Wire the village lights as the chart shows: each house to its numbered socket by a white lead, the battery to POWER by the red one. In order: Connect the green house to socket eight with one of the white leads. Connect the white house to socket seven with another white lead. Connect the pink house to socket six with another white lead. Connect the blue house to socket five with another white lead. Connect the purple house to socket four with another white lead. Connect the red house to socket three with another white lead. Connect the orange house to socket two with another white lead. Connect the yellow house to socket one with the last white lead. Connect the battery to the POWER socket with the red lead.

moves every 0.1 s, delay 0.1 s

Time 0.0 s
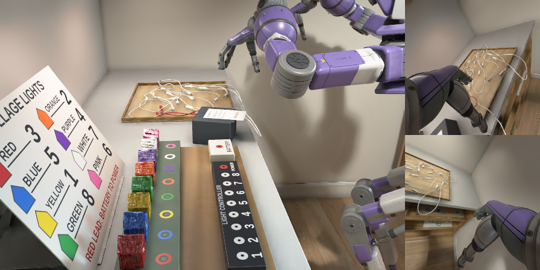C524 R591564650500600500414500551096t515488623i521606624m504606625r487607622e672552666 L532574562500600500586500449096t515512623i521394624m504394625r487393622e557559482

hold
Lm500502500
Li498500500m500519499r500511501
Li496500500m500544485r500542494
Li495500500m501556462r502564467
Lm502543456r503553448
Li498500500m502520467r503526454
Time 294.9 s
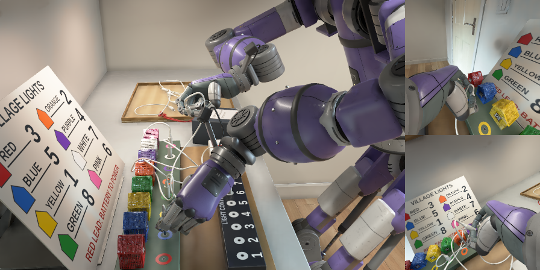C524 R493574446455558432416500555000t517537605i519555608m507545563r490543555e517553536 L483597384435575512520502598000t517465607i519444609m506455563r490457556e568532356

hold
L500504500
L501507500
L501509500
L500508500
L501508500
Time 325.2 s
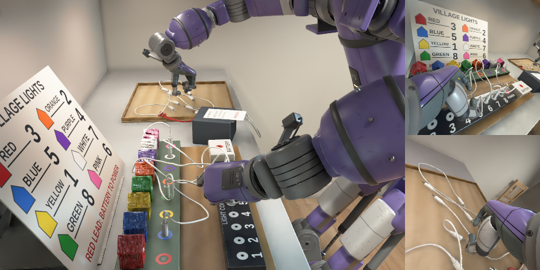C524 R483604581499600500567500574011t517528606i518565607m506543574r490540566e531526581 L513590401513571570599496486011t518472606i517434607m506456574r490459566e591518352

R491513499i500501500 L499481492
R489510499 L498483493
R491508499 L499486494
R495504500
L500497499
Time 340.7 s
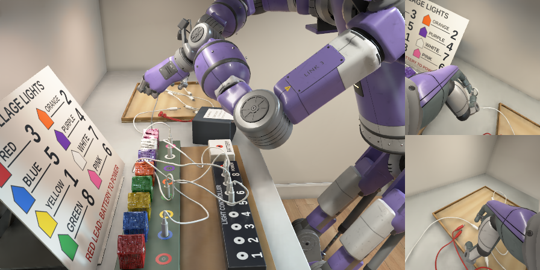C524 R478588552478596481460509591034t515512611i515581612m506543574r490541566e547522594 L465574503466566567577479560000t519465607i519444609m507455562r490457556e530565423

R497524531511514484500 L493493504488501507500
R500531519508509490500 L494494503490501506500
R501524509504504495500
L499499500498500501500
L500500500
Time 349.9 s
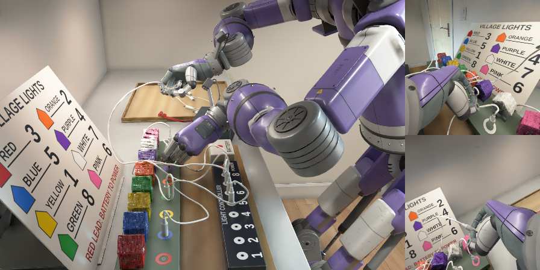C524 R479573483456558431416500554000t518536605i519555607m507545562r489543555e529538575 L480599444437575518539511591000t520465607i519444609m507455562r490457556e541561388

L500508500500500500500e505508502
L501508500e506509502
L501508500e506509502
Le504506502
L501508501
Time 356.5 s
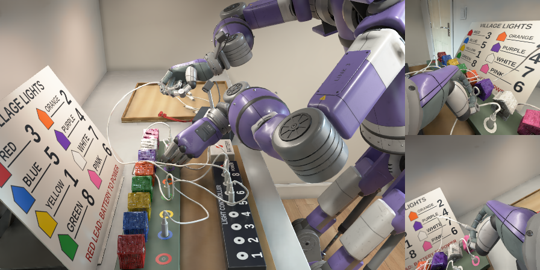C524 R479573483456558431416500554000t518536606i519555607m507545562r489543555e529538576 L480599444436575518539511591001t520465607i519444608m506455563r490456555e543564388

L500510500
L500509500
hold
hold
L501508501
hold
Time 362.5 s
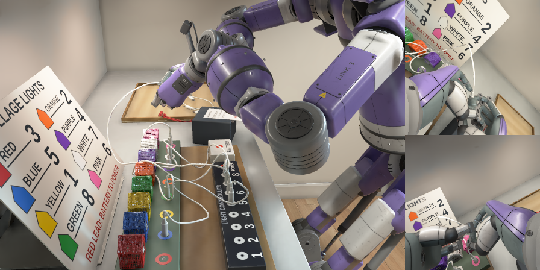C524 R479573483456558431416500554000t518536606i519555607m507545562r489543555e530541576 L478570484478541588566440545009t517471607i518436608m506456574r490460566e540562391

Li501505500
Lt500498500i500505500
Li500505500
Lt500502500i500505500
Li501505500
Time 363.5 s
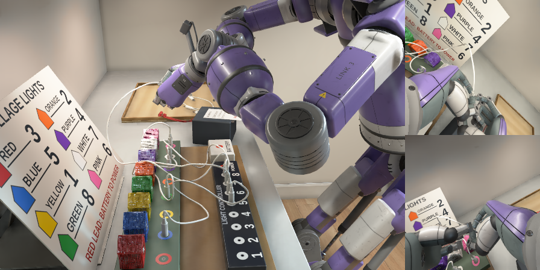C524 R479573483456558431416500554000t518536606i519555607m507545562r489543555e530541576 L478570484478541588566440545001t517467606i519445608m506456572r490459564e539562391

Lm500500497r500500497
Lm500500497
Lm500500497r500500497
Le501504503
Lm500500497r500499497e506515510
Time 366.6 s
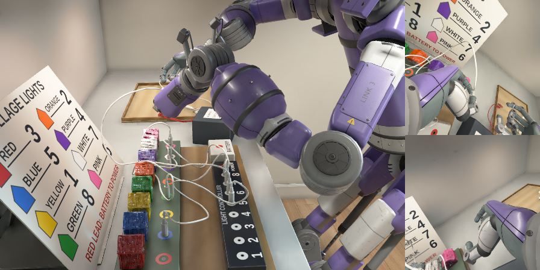C524 R477571507450569448436509576034t515512611i515581612m507543574r490541566e537533585 L485571470505533594579441516001t518466607i519445608m506455563r490458556e557573385

R496509558506530483500 L536504462515519512500e555498467
R502509559505531484500 L535503456516512515500
R504509558504531484500 L530500450513501518500
R504510556503531484500e503494504 L524499447508490518500
R504511557503532484500 L519501445501482516500e569484484
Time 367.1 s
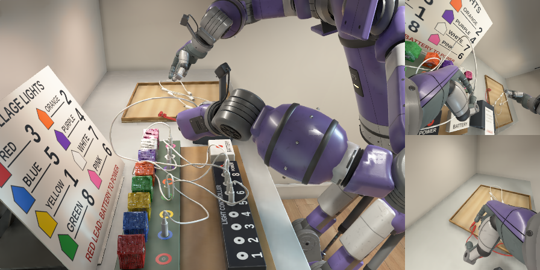C524 R477576535452585477480515597034t515512611i515581612m507543574r490541566e539530587 L501571449513517598592461494001t518466607i519445608m506455563r490458556e582571373

R505511556502532485500 L515504445494478513500e565480489
R507512554501532485500 L512506449487477510500e556478493
R509512553500532486500 L511508453483478506500e547483500
R511513551499532486500 L511509456480479503500t501479486r500499500e541492508
R512512549498532486500 L512509457477480500500
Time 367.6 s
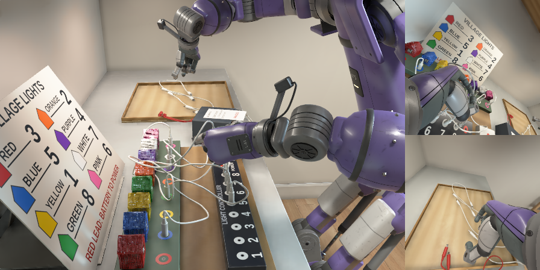C524 R482582564470596501539511591034t515512611i515581612m507543574r490541566e540529588 L506575423473533590592482534001t518466607i519445608m506455563r490458556e612562368

R513512545497532487500e501497501 L513508460476482497500
R513512544496532488500e499495500 L514510460475483495500
R512512541494531489500e498496499 L514513463476484494500t503481489
R512517537494528490500e496501497 L513519467478486495500
R510529524496520493500 L508530480486491496500
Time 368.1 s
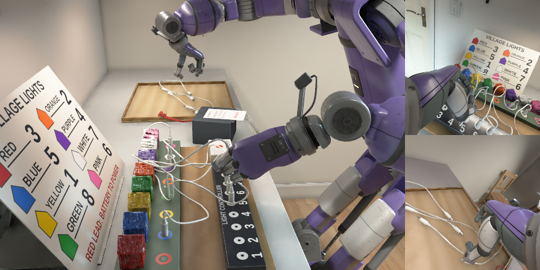C524 R490590588496600501586503551034t515512611i515581612m507543574r490541566e540528588 L513582400453570554576500565000t516464605i519445608m506455563r490457556e627564378

R506534511498511496500 L503534492494496498500
R502523503 L500522498
R501507500500501500500
hold
hold
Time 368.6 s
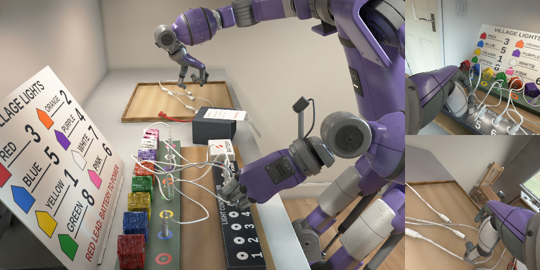C524 R492599591500600499591500542034t515512611i515581612m507543574r490541566e539532587 L513592398453573549574503567000t516464605i519445608m506455563r490457556e629567382

R499500500
hold
hold
hold
L500502500505500503500
L500505500511500505500
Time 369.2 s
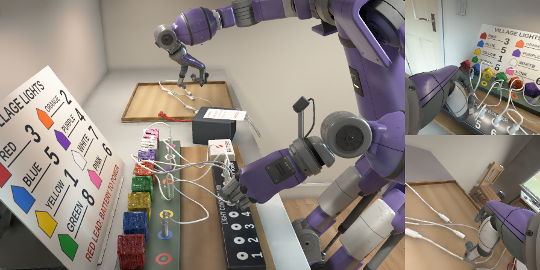C524 R492599591500600500591501542034t515512611i515581612m507543574r490541566e539532587 L513592398453573549574502568000t516464605i519445608m506455563r490457556e629567382

L500508500515500507500
L500508501516500508500
L500508501513500507500
L500508500508500504500
L500508500
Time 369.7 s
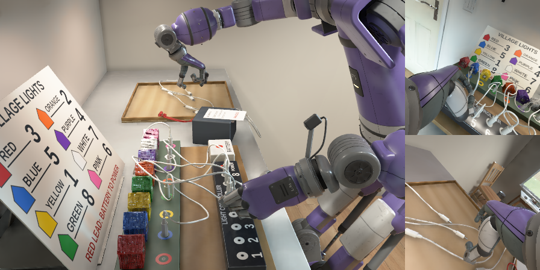C524 R492599591500600500591501542034t515512611i515581612m507543574r490541566e539532587 L513595399445553564574495567000t516464605i519445608m506455563r490457556e632565382

L500506500
L500504500
hold
hold
R500500500
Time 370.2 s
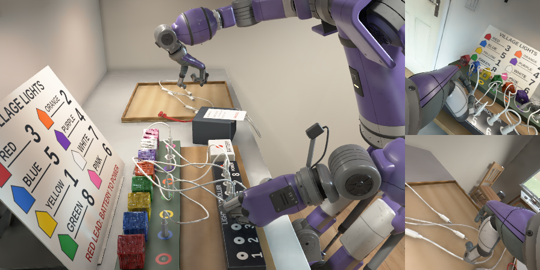C524 R492599591500600500591501542034t515512611i515581612m507543574r490541566e539532587 L513597399445552565574495567000t516464605i519445608m506455563r490457556e632565382

hold
Lt504482490i505520484
hold
L500503500
L500505500
L501505500
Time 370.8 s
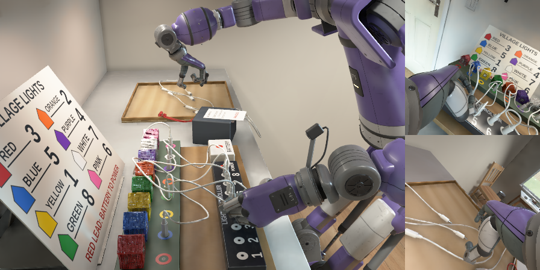C524 R492599591500600500591501542034t515512611i515581612m507543574r490541566e539532587 L513597399445552565574495567000t516464605i519446608m506455563r490457556e632565382

hold
L500502500
hold
Lt503486493i504516489
L500500499t501495498i501506497
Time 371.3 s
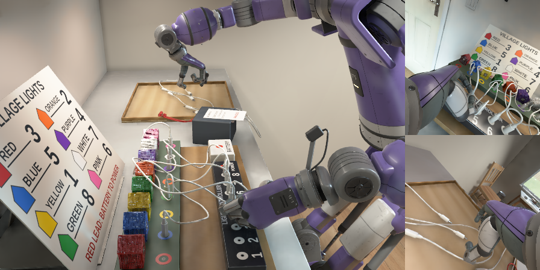C524 R492599591500600500591501542034t515512611i515581612m507543574r490541566e539532587 L513598399445552565574495567000t516464605i519446608m506455563r490457556e632565382

Lt500501500i500499500
L500499500t500501500
L500499500499500500500t500502500i500499499
L502498498496500498500t500503500i500499499
L503495496493501496500t500506501i499494499m500500502r500501501
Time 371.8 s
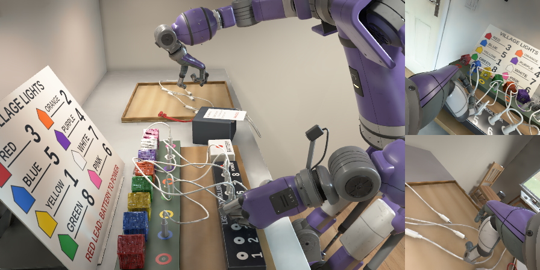C524 R492599591500600500591501542034t515512611i515581612m507543574r490541566e539532587 L513597398445554564574495567003t516467606i518443608m506455563r490457556e632565382

L504493495490502494500t500510501i498488499m500501505r500502505
L505492494488502493500t501506501i499491500m500502507r500503507
L505493494488502493500t501501500m500501508r500502507
L504494495490502495500r500501505
L502496497494501497500m500500504r500500503
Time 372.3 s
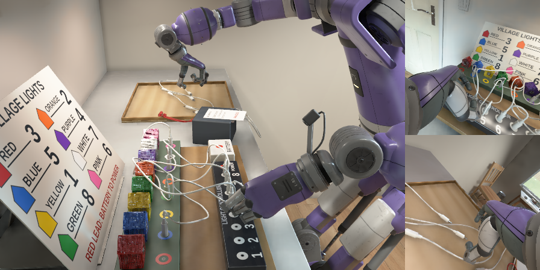C524 R492599591500600500591501542034t515512611i515581612m507543574r490541566e539532587 L516595395453569555576499565014t517474607i517433608m506457571r490460563e632563380

Li500501500m500500502r500500502
hold
hold
L498502502t500499500
L497505504t501495498i501505498m500500499r500500499
L496507505t500498500i500502500m500500501r500500501
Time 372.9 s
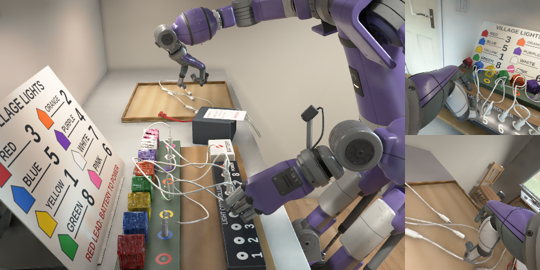C524 R492599591500600500591501542034t515512611i515581612m507543574r490541566e539532587 L516595395455572553576500565012t517472606i517434608m506457574r490460566e631563380

L495508505t500496499i500504499m500499500r500500499
L495507505t501490496i502509496m500500498r500500498
L496506504t500501500i500501500m499500500r499500500
Lt501495498i501506498m500500499r500500499
Lt500505503i499494504m500500502r500500502
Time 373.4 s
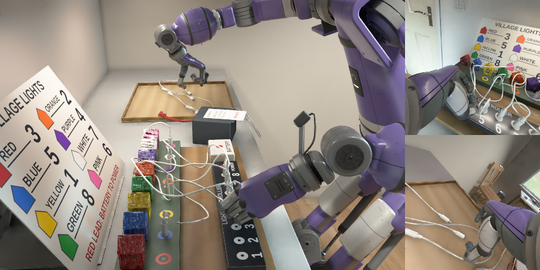C524 R492599591500600500591501542034t515512611i515581612m507543574r490541566e539532587 L513598397455572553576500565001t518465604i519442605m506457573r490460564e629566381

L500501500i499496502
Lt499505502
Lt499502501
hold
Lt500497500i500503500
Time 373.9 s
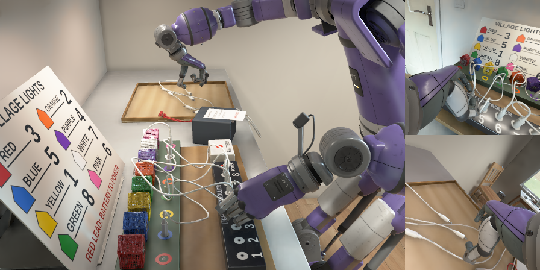C524 R492599591500600500591501542034t515512611i515581612m507543574r490541566e539532587 L513598398455572553576500565008t517470607i518436608m506457574r490460566e629567381

Lt500495500i500505500
hold
Li500505500
Lt500498500i500505500
Lt500503500i500505500
Lt501499498i501503498
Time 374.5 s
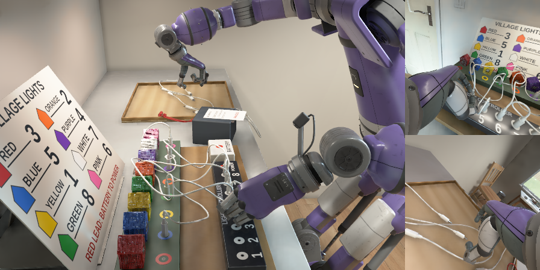C524 R492599591500600500591501542034t515512611i515581612m507543574r490541566e539532587 L513598398455572553576500565001t517465607i518442608m506457574r490460566e629567381

Lt501490493i502510493m500500497r500500497
Lt503481488i504515488
Lt503480488i504517488m500500497r500500497
Lt503479487i504519487m500500497r500500497
Lt502480488i504518488m500500497r500500497
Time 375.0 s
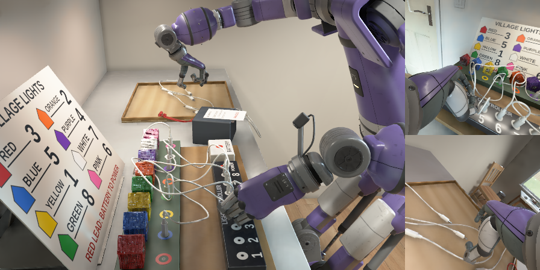C524 R492599591500600500591501542034t515512611i515581612m507543574r490541566e539532587 L513598398455572553576500565000t518466606i519444608m506457572r490460563e629567381

Lt502485491i503514491m500500497
Lt501489494i502510494m500500497r500500497
Lt501490495m500500497
L500500501m500500497r500499497
L500500502t501489494m500500497
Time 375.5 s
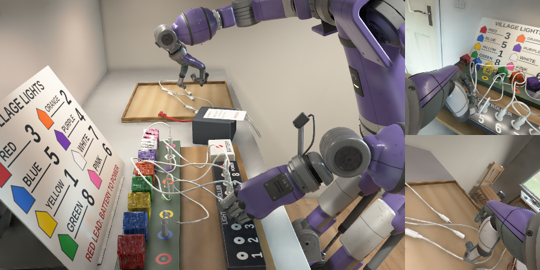C524 R492599591500600500591501542034t515512611i515581612m507543574r490541566e539532587 L513598398455572553576500565000t518465606i520444608m506456567r490460559e629567381

L500501502t501488494i500511493m500500497r500499498
L500503502m500499498r500499498
L500505501t502488494r500499499
L501506501t503486492i501513491m500499499r500498499
L501507500t503484491i502515490
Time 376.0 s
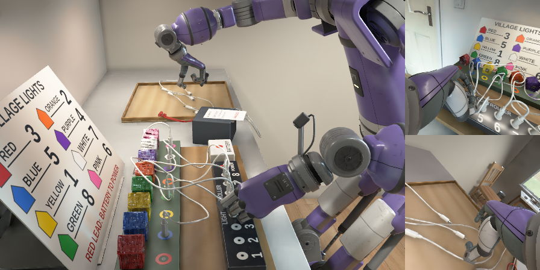C524 R492599591500600500591501542034t515512611i515581612m507543574r490541566e539532587 L513598398454572553576501565000t517465606i520444608m506456563r490458556e629567382

Lt503482490i503517488
Lt502480489i503519486
L501506501t502479488
Li505520486
hold
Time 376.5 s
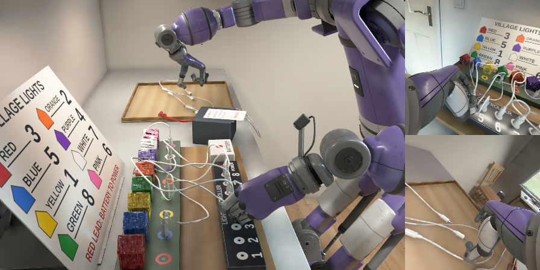C524 R492599591500600500591501542034t515512611i515581612m507543574r490541566e539532587 L514599398454572553576501565001t519465606i519444608m506455563r490457556e630567382

L500506501
hold
hold
L501507501
hold
L501508501
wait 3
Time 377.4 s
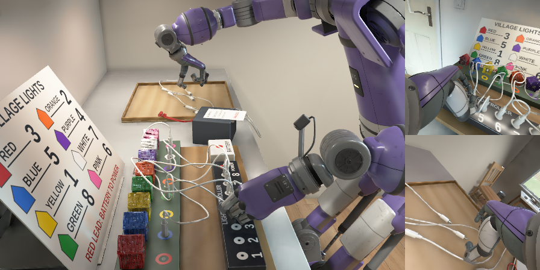C524 R492599591500600500591501542034t515512611i515581612m507543574r490541566e539532587 L513599398454572553576501565001t519465606i518444608m506455563r490457556e630567382

hold
L500504501500500499500t500489495i502511494
L500500500500500500500t500500499i500501500
Lt500501500i500499500
L500500501t500502500i500498500
L499498501500500499500t501503501i500497500
L499496500t500504500i499497500
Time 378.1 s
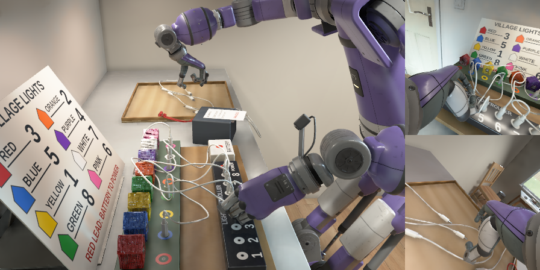C524 R492599591500600500591501542034t515512611i515581612m507543574r490541566e539532587 L514599398454572552576501565003t519467606i518442608m506455562r490457556e630567382

Lt500504500i499494499m500501504r500502504
L500499500t499502500m500501506r500503506
Li500497500m500499507r500502507
Lt499499500m500500506r500501506
Lt499499500m500500506r500500504
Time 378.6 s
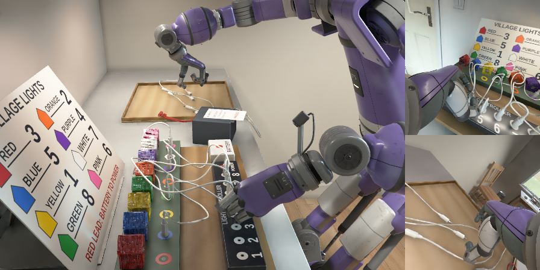C524 R492599591500600500591501542034t515512611i515581612m507543574r490541566e539532587 L513598398455572552576501565010t518471606i518436608m506456569r490459562e629567382

Lr500500503
Lr500500502
L500500499501500499500
hold
hold
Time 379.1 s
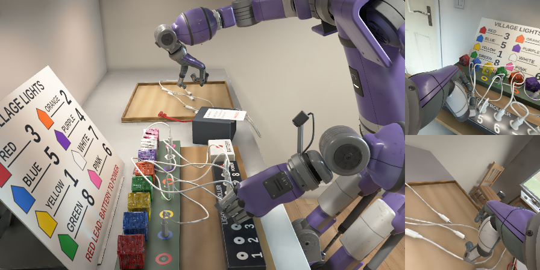C524 R492599591500600500591501542034t515512611i515581612m507543574r490541566e539532587 L513598398455572553576500565008t517470606i518436608m507456574r490459566e629567381

L501500500
hold
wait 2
Lt500495500i500505500
hold
Li500505500
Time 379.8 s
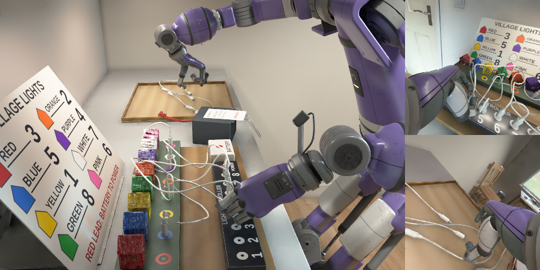C524 R492599591500600500591501542034t515512611i515581612m507543574r490541566e539532587 L513598398455572553576499565007t517469606i518437608m507456574r490459566e629567381

Li501506500
Lt500503500
Lt500503500i500501499
Lt501494496i501507495m500500499r500500498
Lt502484491i503512490m500500497r500500497
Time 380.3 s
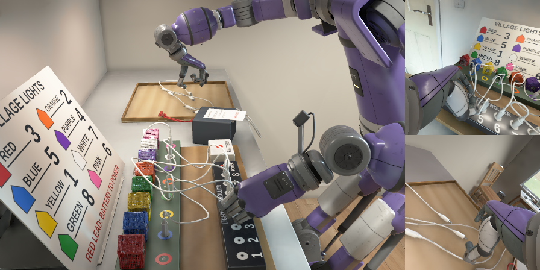C524 R492599591500600500591501542034t515512611i515581612m507543574r490541566e539532587 L513598398455572553576499565003t517468606i519444609m507456574r490459566e629567381

Lt503480488i504517487
Lm500500497r500500497
Lt502480489i504520487m500500497r500500497
Lt502480488m500500497
Li504520486m500500497r500500497
